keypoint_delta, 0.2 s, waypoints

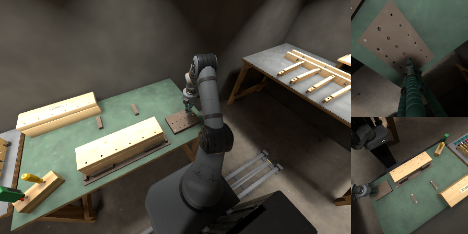R 96 776 667, 0 100 0, -49 0 87, 8. Base. Camera 867, 0 78 62, 100 0 0

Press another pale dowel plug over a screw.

R470467480498501506506501492 B500500500
